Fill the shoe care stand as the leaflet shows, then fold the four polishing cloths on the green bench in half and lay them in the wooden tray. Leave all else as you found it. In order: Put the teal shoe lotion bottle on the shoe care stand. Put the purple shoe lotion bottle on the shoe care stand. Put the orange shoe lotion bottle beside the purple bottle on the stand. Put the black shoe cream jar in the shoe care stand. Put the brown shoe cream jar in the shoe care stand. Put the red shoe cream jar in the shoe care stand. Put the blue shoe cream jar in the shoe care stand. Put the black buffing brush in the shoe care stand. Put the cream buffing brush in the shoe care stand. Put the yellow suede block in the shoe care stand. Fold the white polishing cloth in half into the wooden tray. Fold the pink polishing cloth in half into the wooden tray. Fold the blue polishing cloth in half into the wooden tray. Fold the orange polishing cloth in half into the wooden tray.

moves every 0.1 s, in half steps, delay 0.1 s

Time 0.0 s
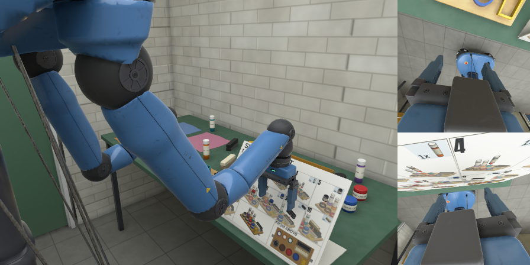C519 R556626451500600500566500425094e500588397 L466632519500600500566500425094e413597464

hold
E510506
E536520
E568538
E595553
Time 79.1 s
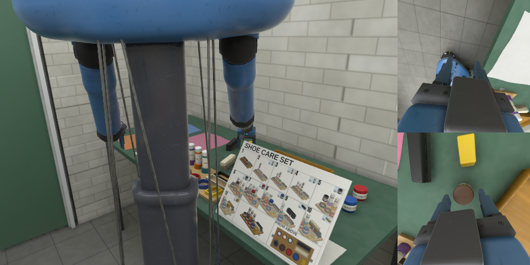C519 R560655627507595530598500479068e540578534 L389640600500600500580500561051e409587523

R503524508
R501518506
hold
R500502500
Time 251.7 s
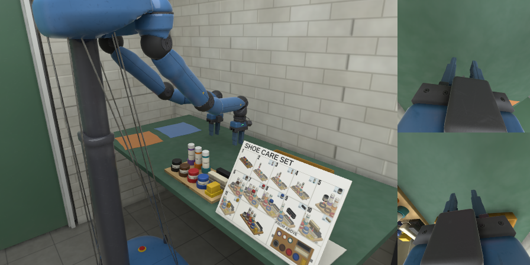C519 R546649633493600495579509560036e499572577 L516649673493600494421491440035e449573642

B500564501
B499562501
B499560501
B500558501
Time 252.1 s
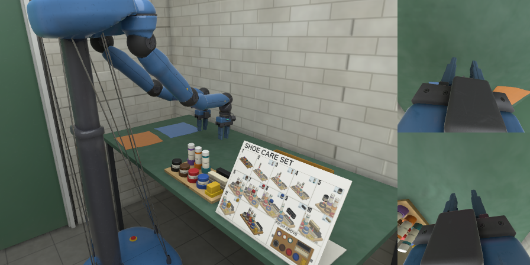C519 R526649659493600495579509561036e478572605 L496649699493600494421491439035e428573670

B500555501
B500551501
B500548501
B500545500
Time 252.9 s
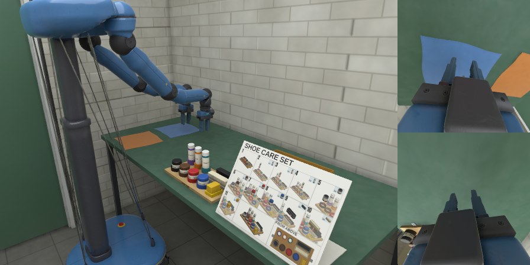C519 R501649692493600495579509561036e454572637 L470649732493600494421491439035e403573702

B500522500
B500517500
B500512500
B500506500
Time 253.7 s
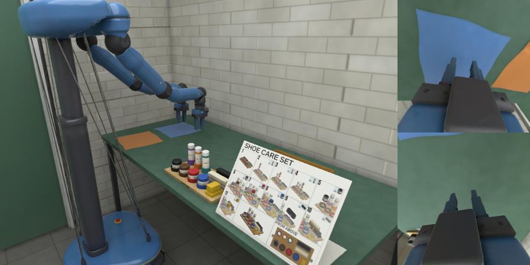C519 R495649700493600495579509561036e449572643 L464649740493600494421491439035e398573708

R477496525501502499500 L479498527501502499500
R467496535501502499508 L471496539501502499509
R460496545501502496500 L464496546503502497500
R455494551503504494505 L460496553504504496513
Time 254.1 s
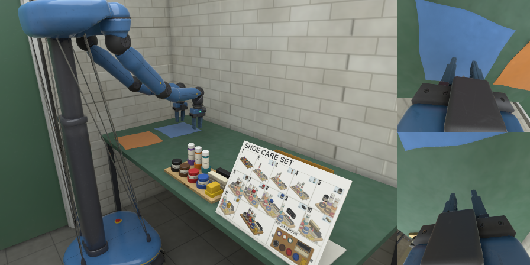C519 R491648704494600496579507560043e447572645 L460648745494600495421492440035e395574710

R455494553504504496500 L459494558504504496500
R455494553503504497505 L458494556503504497505
R455494551503504497500 L459494555503504497500
R456496549504504496503 L460496553504504496500
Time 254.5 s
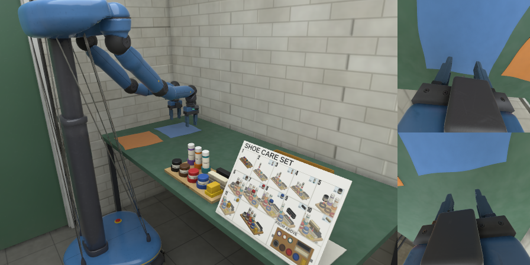C519 R481647716497600498581504558053e442570651 L451647757497600498419496442053e388578713

R463496542 L467496543
R471496530501502499500 L475496535501502499503
R484496520 L485496522501502499500
R490498510503500500500 L493498510
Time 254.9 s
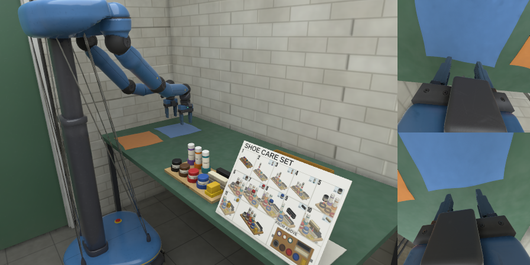C519 R473646725500600499583501556056e439566657 L444646767499600499417499444056e384579716

L496498504
hold
R500500500
hold
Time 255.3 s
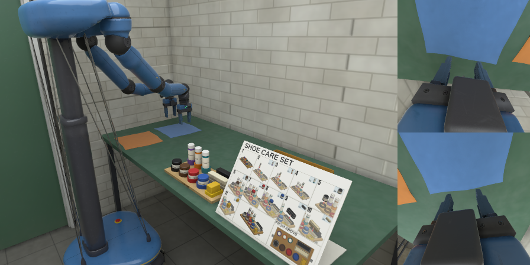C519 R472646727500600500583500556056e438566657 L443646769500600500417500444056e383579717

hold
hold
L501500499
R500504500 L501504499
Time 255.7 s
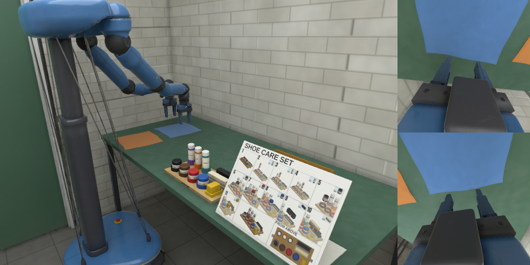C519 R472646727500600500583500556056e438566657 L443646769500600500417500444056e383579717

R500516500e501516501 L500516500e499518499
R500532500e500536500 L500534500e499538499
R500546500e500544500 L500546500e499546499
R500548500e500540503 L500548500e500542500
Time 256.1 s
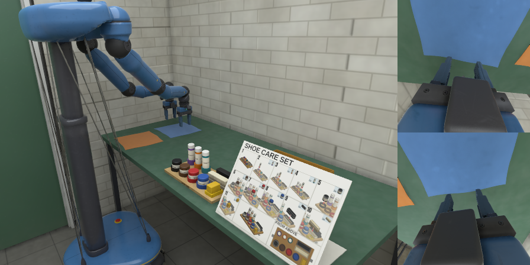C519 R471652727500600500583500556056e438569657 L443652769500600500417500444056e383583717

R500544500e500536503 L500544500e500540500
R500532500e500540500 L500534500e499540499
R500516500e497534497 L500516500e499530499
hold
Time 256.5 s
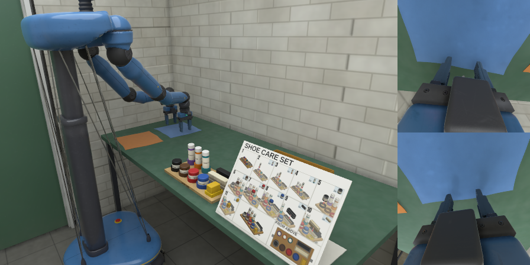C519 R472661727500600500583500556056e438580657 L443661769500600500417500444056e383593717

hold
hold
hold
R497506500 L499506501
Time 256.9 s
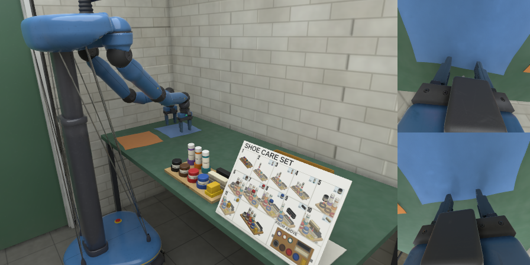C519 R472661727500600500583500556056e438580657 L443660769500600500417500444056e383593717

R497512500499500499500 L496512502
R499512501 L497512500
R499508501 L499510501
R497506500 L500508500
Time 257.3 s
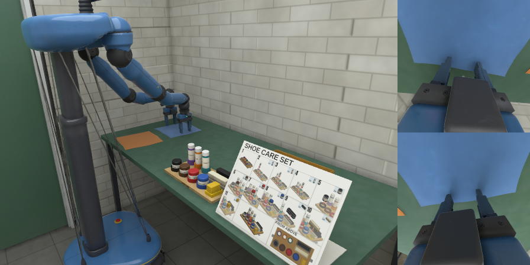C519 R471663727500600500583500556056e438578659 L443663769500600500417500444056e383593717

R500506500 L500506500
R500506500 L500506500
R500506500 L500506500
R500506500 L500506500
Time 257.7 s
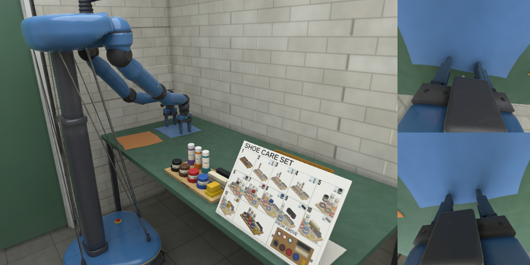C519 R471665727500600500583500556056e439577660 L443665769500600500417500444056e384593717

R500506500 L500506500
hold
hold
L500504500
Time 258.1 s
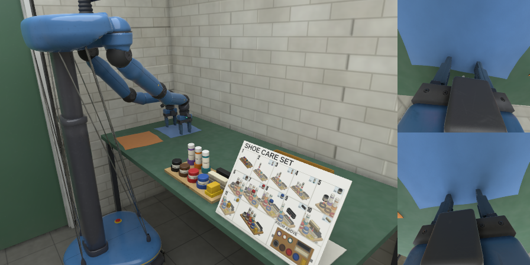C519 R471665727500600500583500556056e439575661 L443665769500600500417500444056e384593717

hold
hold
R500506500
R500506500500500500494 L500504500500498500493
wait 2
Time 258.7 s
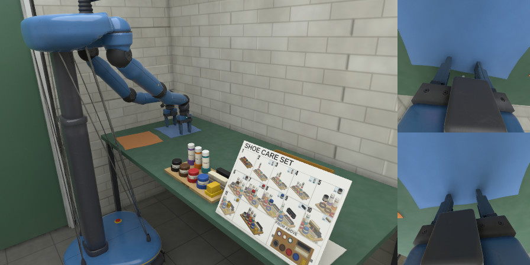C519 R471665727500600500583500556056e439575661 L443665769500600500418500443056e384593717

L500506500500500500504
hold
hold
R500506500500500500494 L500504500499500499495
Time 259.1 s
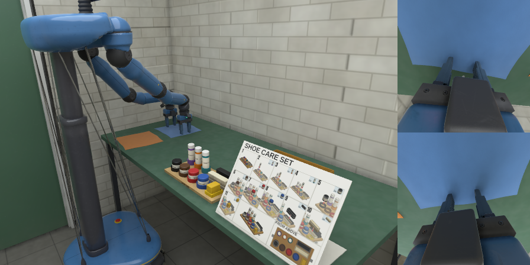C519 R471665727500600500583500556051e439575661 L443665769500600501418500443050e384593717

hold
hold
hold
hold
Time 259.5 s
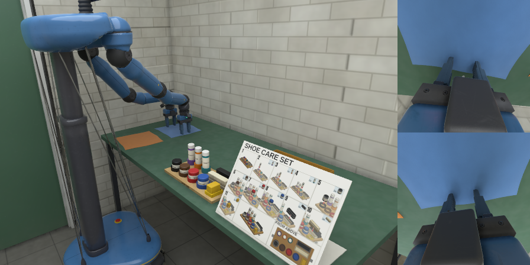C519 R471665727501600500583500556046e439575661 L442665769500600500418500443045e383593717

hold
R500506500500500500493 L501506501500500500494
hold
hold
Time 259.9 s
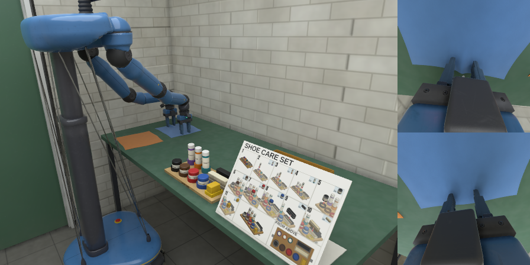C519 R471665727501600500583500556046e439575661 L442665769500600500418500443040e384593717

R500506500500500500504
hold
hold
R501506499500500500494 L500504500500502500494
hold
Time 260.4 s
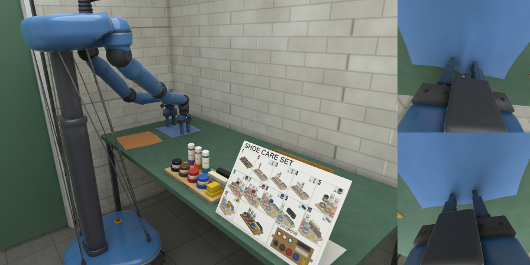C519 R471665727501600500583500556040e439575661 L442665769500600500418500443040e384593717

hold
hold
hold
hold
R501506499500500500494 L501506501500500500493
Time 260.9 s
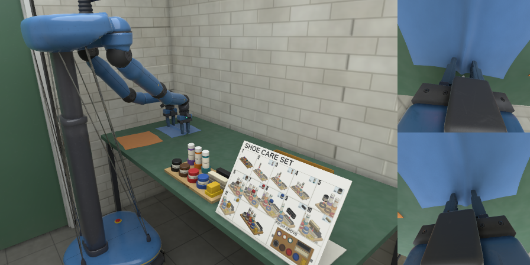C519 R471665727501600500583500556035e439575661 L442665769500600500417500444035e384593717

hold
hold
R500506500500500500494 L500504500500500500495
hold
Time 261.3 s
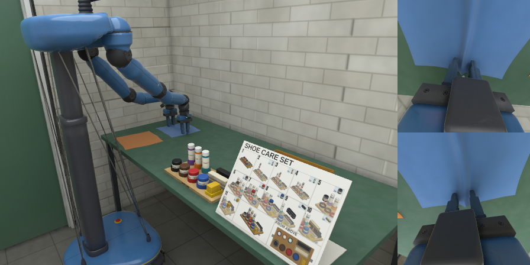C519 R471665727501600500583500556025e439575661 L443665769500600500417500444024e384593717

hold
R501506499500500500493 L501506499500500500494
hold
hold
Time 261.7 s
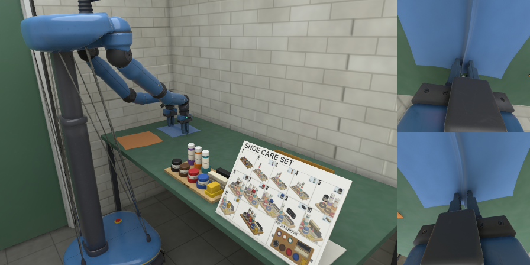C519 R471665727501600500583500556018e439575661 L443665769500600501417500444019e384593717

R501506499500500500494 L501504501497500500494
hold
L500506500500500500500
hold
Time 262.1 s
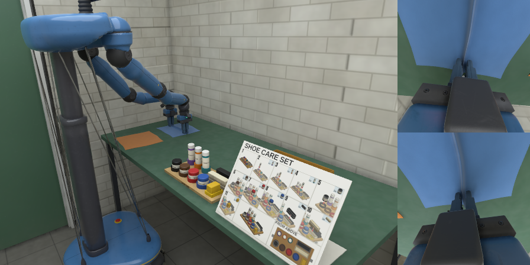C519 R471665727501600500583500556013e439575661 L443665769500600500417500444013e384593717

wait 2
R501506499500500500494 L500504500500500500493
R501506499500500500494 L500504500500500500493
R501506499500500500494 L500506500500500500494
hold
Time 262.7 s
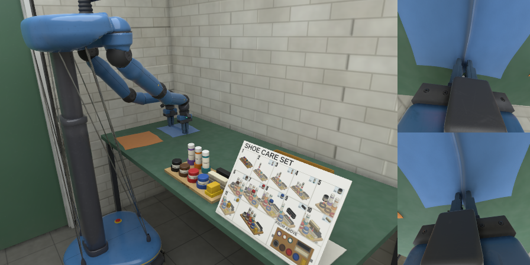C519 R471665727501600500583500556013e439575661 L443665769500600501417500444007e384593717

L500504500499500501495
R501506499500500500495
hold
hold
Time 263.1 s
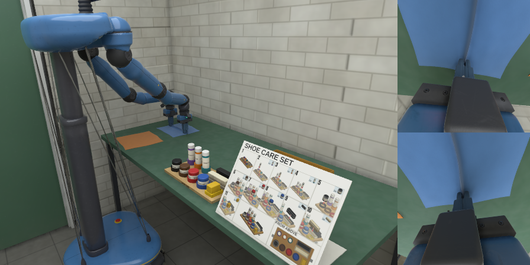C519 R471665727501600500583500556005e439575661 L443665769500600500417500444002e384593717

hold
hold
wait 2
R500498500 L500496500
R500486500 L499486499
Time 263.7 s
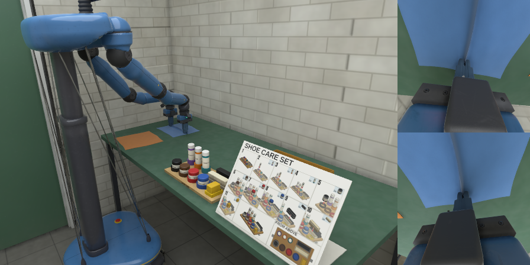C519 R471665727501600500583500556003e439576660 L443665769500600500417500444002e384593717

R501472499 L500472500
R500462497 L500462500
R497460497 L499460499
R499460499 L499460499
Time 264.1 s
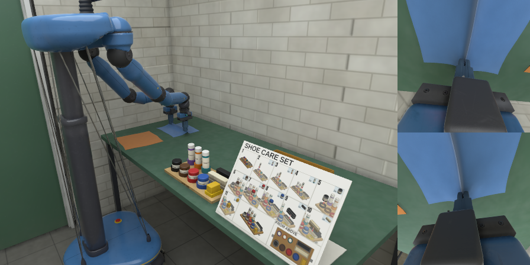C519 R471660727501600500583499556003e438580657 L443660769500600500417500444002e383594717

R500460500 L500462500
R500460500 L500462500
R500462500 L500462500
R499462499 L500462500
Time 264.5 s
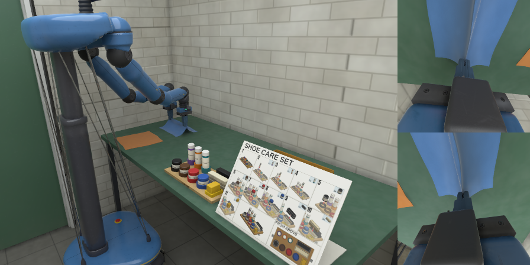C519 R471650727501600500583499556003e436583655 L443650769500600500417500444002e383594716

R499460499 L500460500
R499460499 L499460499
R500460500 L499462499
R503460500 L500462500
